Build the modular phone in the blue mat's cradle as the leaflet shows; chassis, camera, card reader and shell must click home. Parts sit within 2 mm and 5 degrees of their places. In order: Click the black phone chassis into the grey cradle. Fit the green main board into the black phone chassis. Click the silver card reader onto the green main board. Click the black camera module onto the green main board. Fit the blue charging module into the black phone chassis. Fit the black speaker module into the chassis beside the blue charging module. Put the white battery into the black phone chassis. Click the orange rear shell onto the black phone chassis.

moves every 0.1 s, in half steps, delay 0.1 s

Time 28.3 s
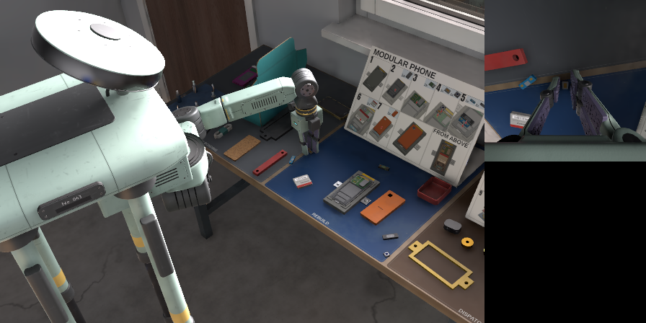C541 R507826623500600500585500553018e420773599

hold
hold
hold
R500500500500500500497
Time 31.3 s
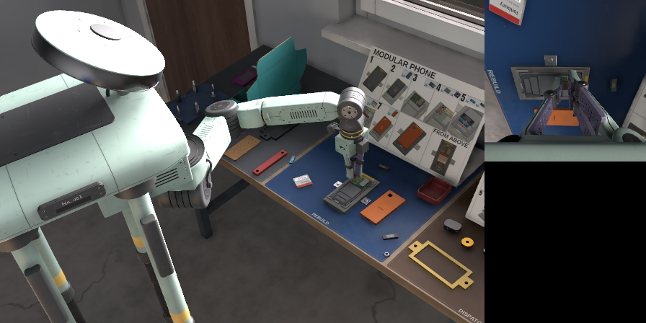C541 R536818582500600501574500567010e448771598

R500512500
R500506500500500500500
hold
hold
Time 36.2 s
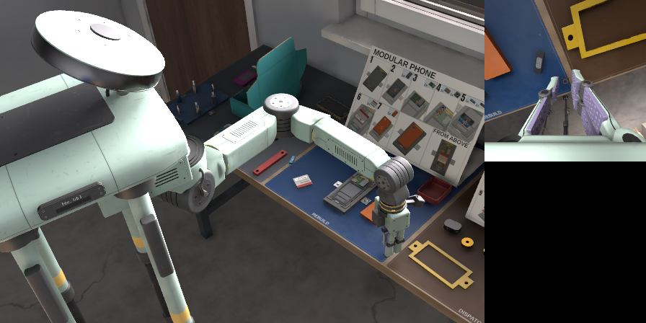C541 R551821514499600500532500405022e489758580

R500504500
hold
R500500500
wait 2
R502506501500498500500
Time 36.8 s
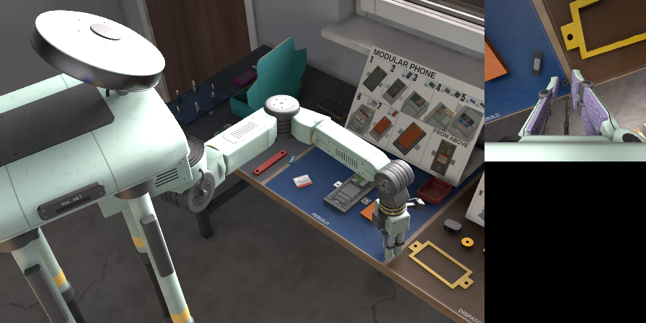C541 R551823514499600500532500405022e489759580

R503512502
R502514501500498500500
R500512500
R500508500
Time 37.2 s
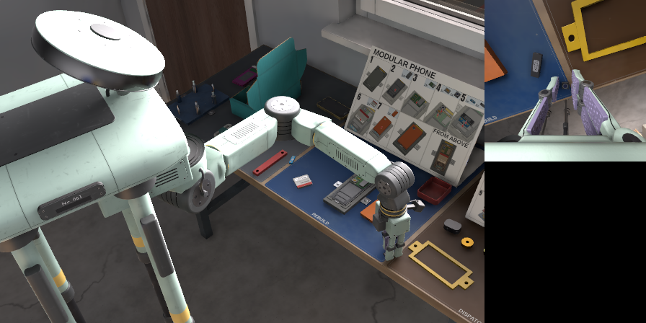C541 R551825514499600500533500406022e489760579

hold
hold
R500502500501500498487
hold
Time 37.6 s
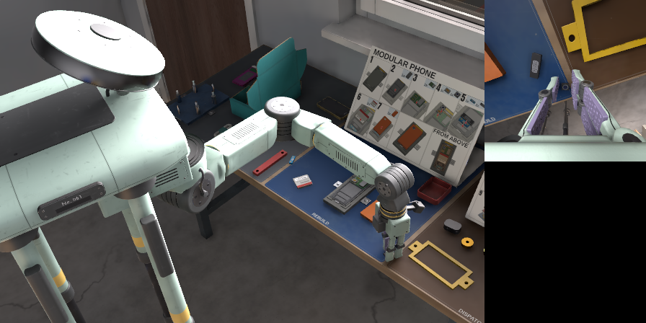C541 R551826514500600500533500406022e489760579

R500500500
hold
hold
hold
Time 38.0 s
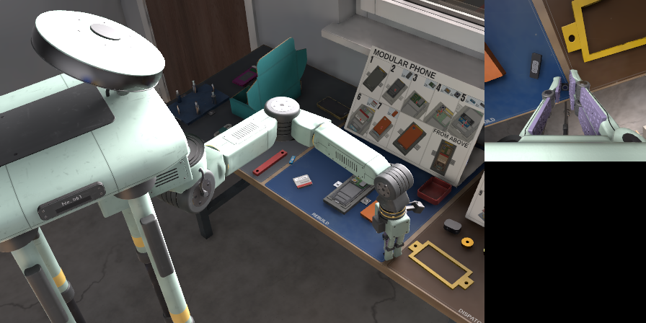C541 R551826514500600501533500406013e489760579

R500500500499500502495
hold
hold
hold
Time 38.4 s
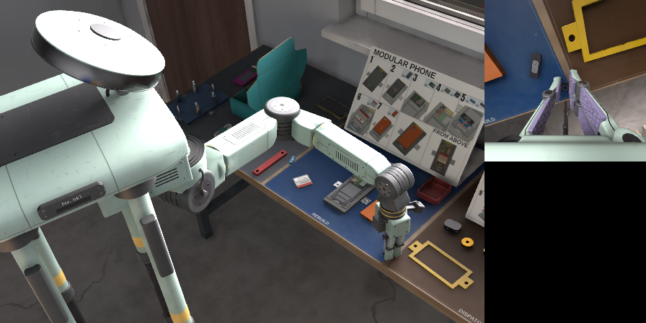C541 R551826515499600500533500406013e489761579

R500490500
R499476502499500497500
R501458510499496490500e483488515
R499448523500494481500
R496446545503492471500
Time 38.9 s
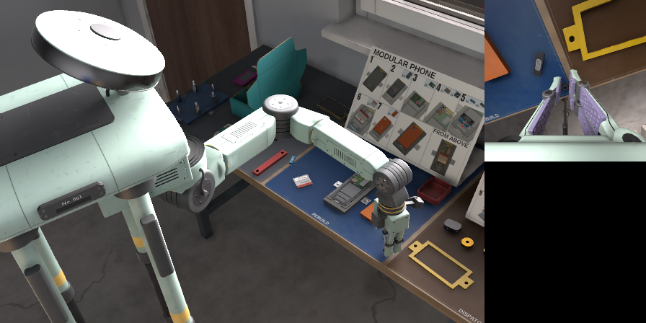C541 R551821515503600500534499406013e487759581

R496450564504488462500
R492458581506486458500
R491466593509486461500
R489476596509488472500
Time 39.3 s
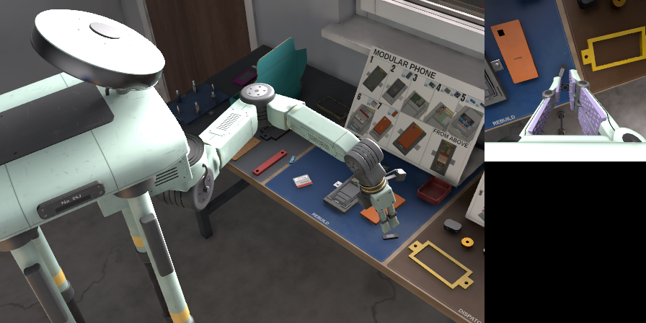C541 R550810528529596504541491409013e471755592

R489484600507486486500
R489492600505486496500
R488496602506486502500
R486502601502486508500
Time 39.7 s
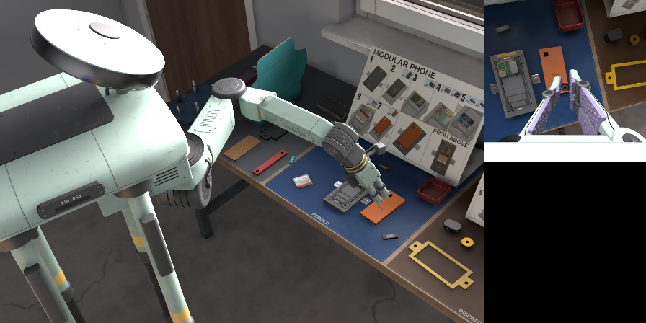C541 R548806550541590512548490413013e453754599

R484510600496486517500
R485516598490486529500
R485522588486488536500
R488528573482488538500
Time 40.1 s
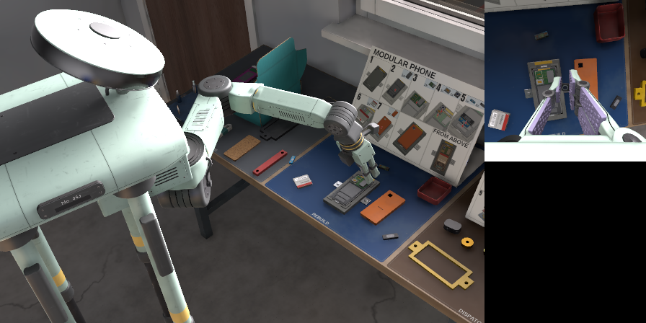C541 R545808571528595514558495419013e446752601

R490534556481488536500e537512491
R493536536485492526500
R496536521492494516500
R499528509
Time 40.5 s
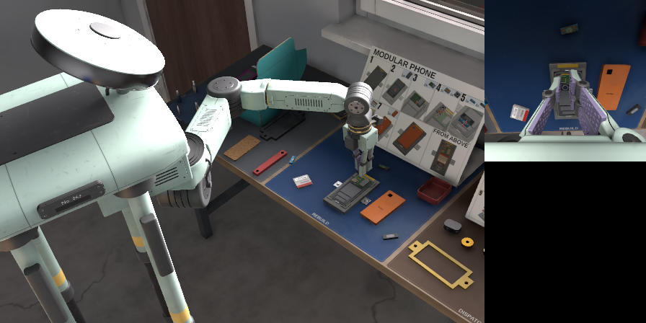C541 R542815584502600501565500424013e452754600

R499520502
R500512500500500500500
hold
hold
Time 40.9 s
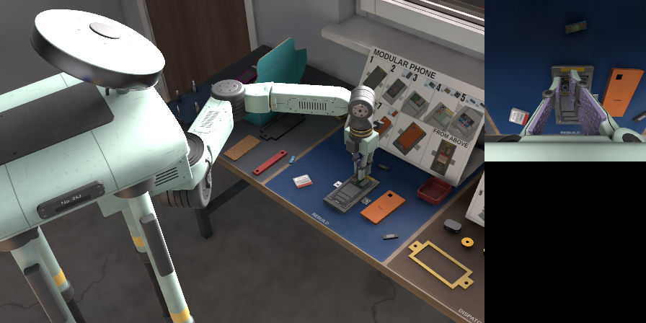C541 R542820585499600500566501425013e454756599

hold
R500502500
R500504500
R500506500
R500508500
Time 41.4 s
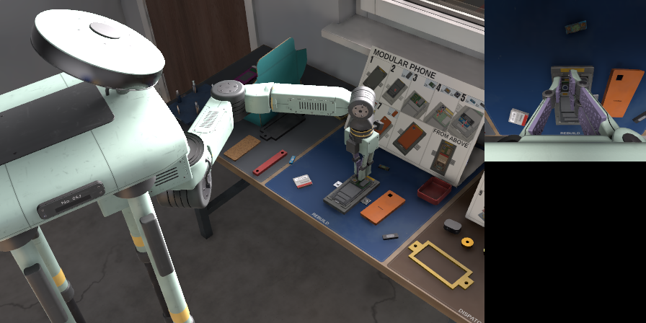C541 R542820585499600500566501425013e454756599

R500512500
R500512500
R500514500
R500518500
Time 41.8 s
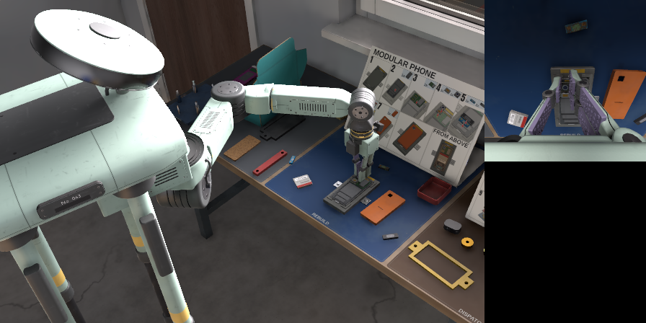C541 R542821585499600500566501425013e454756599

R502520501
R500524500
hold
hold
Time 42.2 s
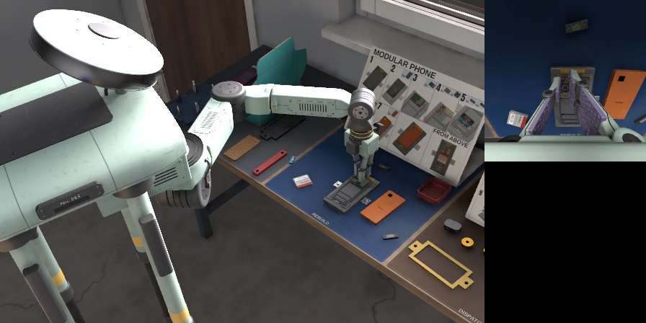C541 R542821585499600500566500425013e454757599

hold
R500512500
R500504500501500498510
R500502500501500498503
R500500500
R502490501500500500500
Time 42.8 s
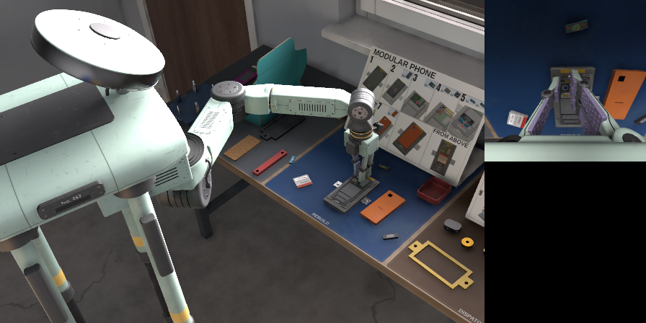C541 R542821585500600500566500425016e453756599

R499478502501500498500
R491464506507496490500
R481458514513492480503
R467460524519488472500
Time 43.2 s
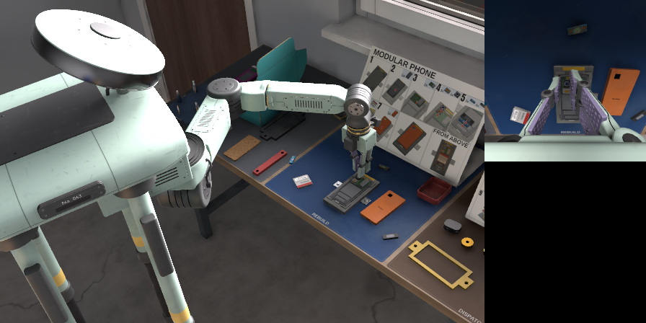C541 R541816586505600504567500426016e451754600

R455468532523486465500
R440474540527484463500
R431480543525482466500e375512497
R419486550515482481500
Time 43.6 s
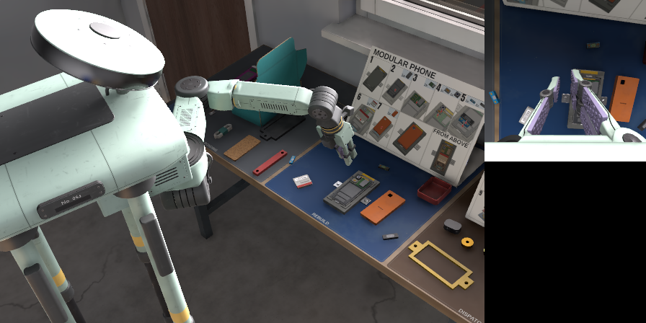C541 R528809595530592526575493434019e422753602

R413494552505480496500
R410504556498480506500
R413512552491480511500
R418520549481482518500
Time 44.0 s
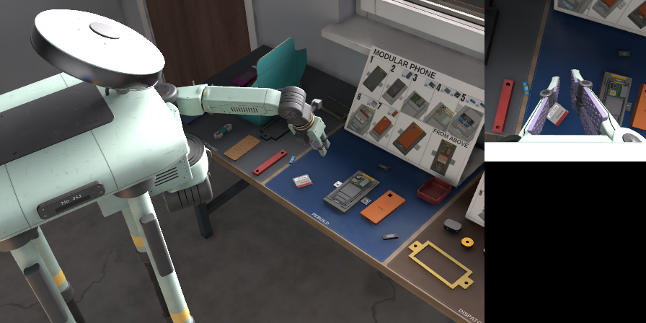C541 R512808605527591530583494444019e407753600

R426524540471482526500
R437530533464484529500
R450536525463486526500
R468540515472490517500
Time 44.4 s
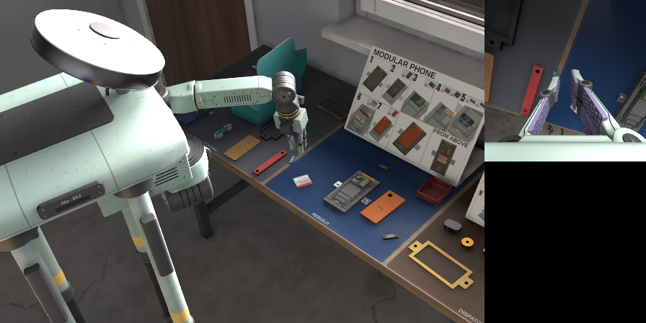C541 R497814613507599511590498456019e402752598

R482538509483492511500
R492532504
R498522499499498502500
R501512498
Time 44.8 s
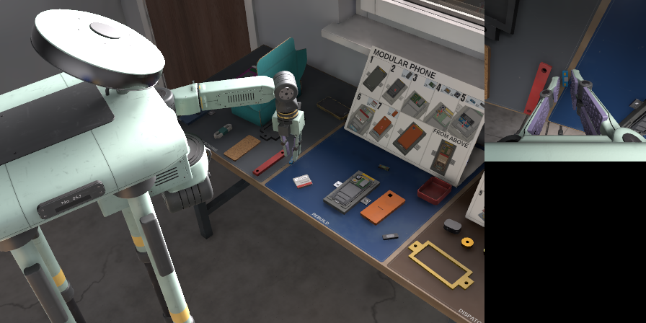C541 R493822615500600500592500461019e404755599

hold
hold
hold
R498506499500502500500
R498512499
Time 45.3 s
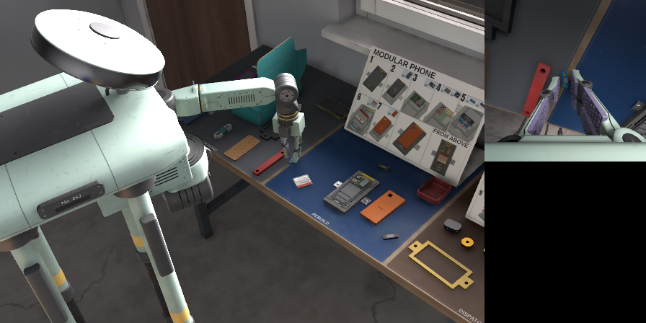C541 R493823615500600500592500461019e404756599

R498514499500502500500
R500510500
R500506500
R500504500
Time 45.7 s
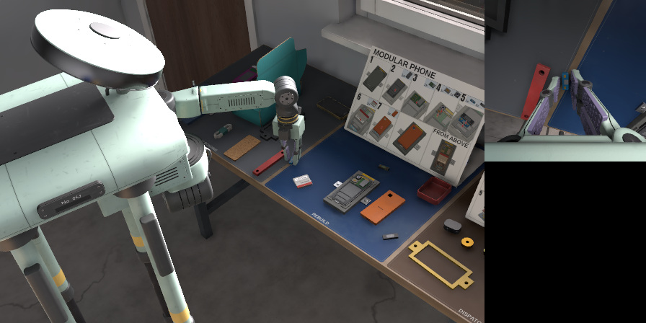C541 R493825615500600500591500460019e404757599

hold
R500500500500500500489
hold
hold
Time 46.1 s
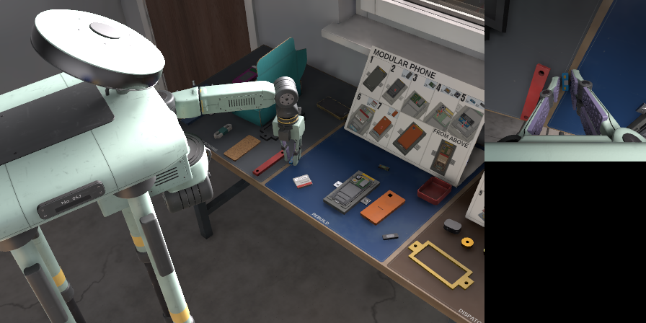C541 R493826615500600500591500460014e404757599

hold
hold
hold
R500500500500500500497
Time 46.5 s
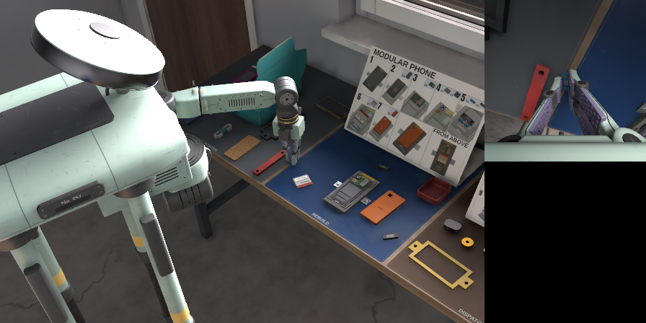C541 R493826615500600500591500460010e404757599

hold
hold
hold
hold
R501488498
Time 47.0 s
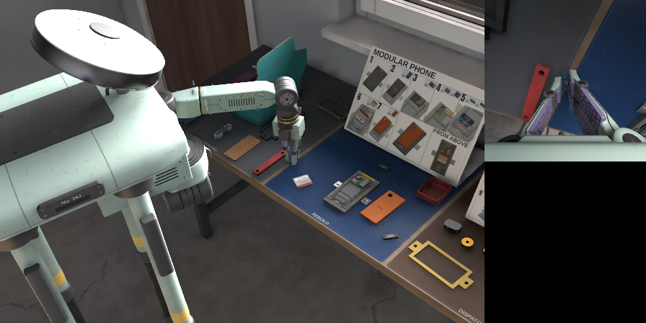C541 R493826615500600500591500460010e404757599

R501474498500502500500
R504460493507516497500
R509452487516530491500
R518452476525540488500
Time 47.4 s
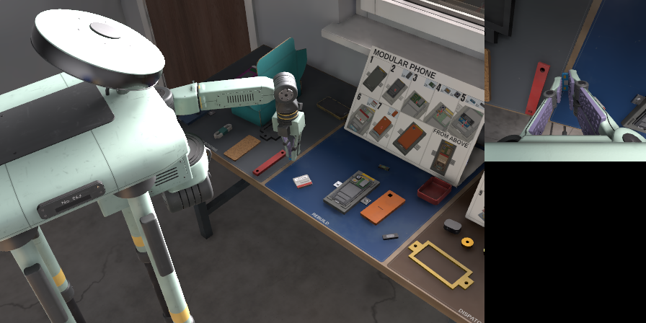C541 R494819613502600504588500452010e403754599

R523458469529546488500e480486494
R529466459531552489500e482488495
R533472454531554489500
R537474448530554491500
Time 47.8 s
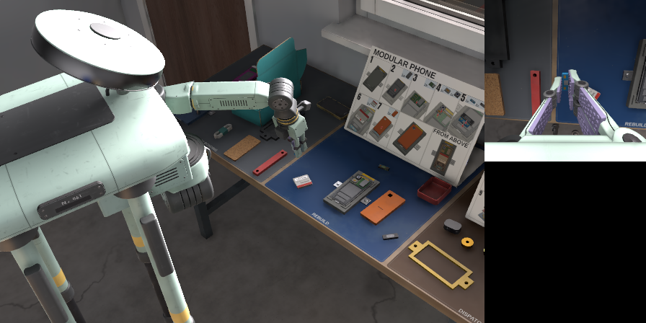C541 R500810605518595524562508422010e399749597

R540480443528556494500
R543486435522562503500
R547492426517568511500
R549498422513570516500
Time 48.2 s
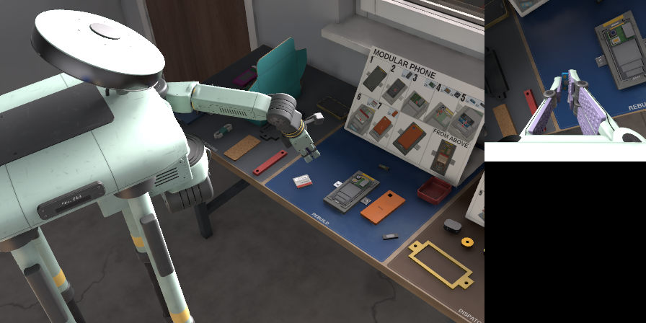C541 R509806591529591529522523405010e405744599

R548502424511568517500
R542506432503562521500
R536510442494556527500
R533516447489554531500
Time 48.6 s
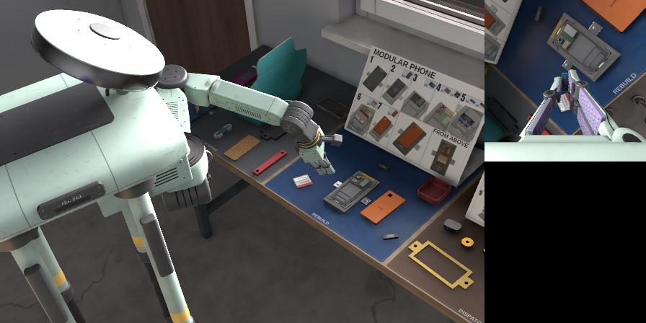C541 R517807577527594521477527406010e416740601

R528520451488552533500
R524526456488550533500
R519530464487546530500
R514532476488540521500
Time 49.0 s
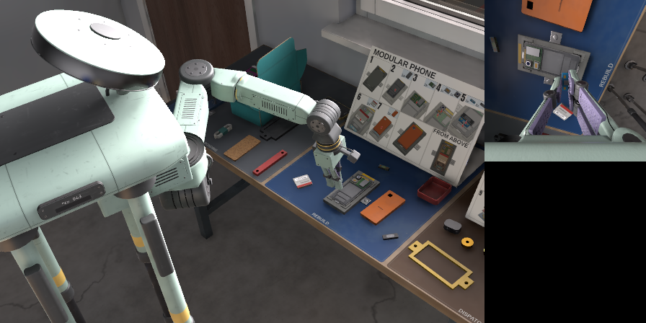C541 R523813566506600503436506424010e438740602

R507532486492528512500
R502528494497516505500
R501522498
R500512500500500500500
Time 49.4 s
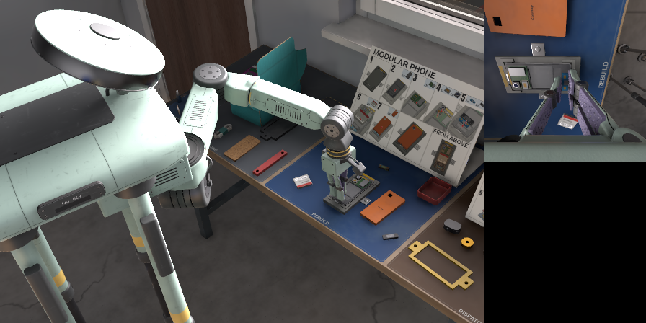C541 R524819565500600499425500433010e443743601

hold
hold
R500502500
R501504498
R501506498
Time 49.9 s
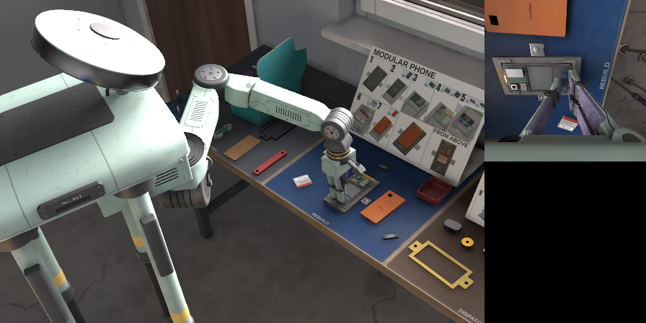C541 R524820565500600499426500433010e443744601

R500508500
R500508500
R500506500
hold
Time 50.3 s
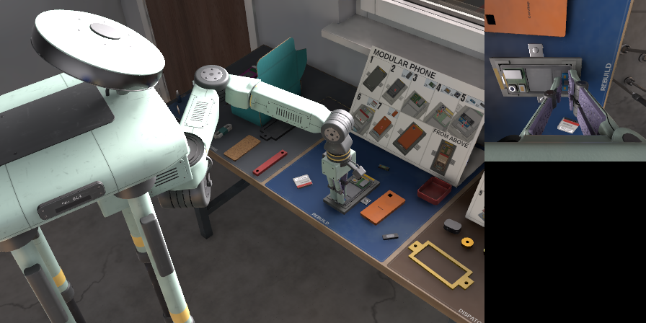C541 R524821564500600499426500433010e443744601

R500502500
hold
hold
R500502500500500500506
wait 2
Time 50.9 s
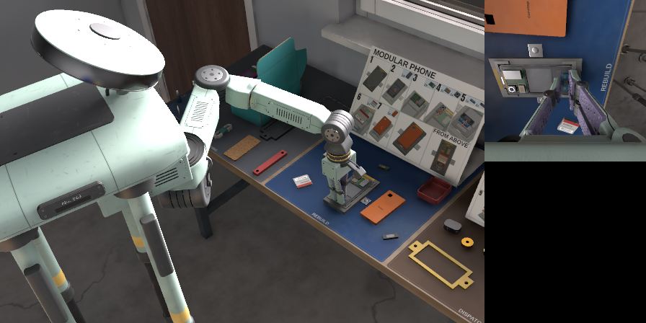C541 R525822565500600500426500433016e443744601

hold
R500496500
R500484500
R505470496503504495500
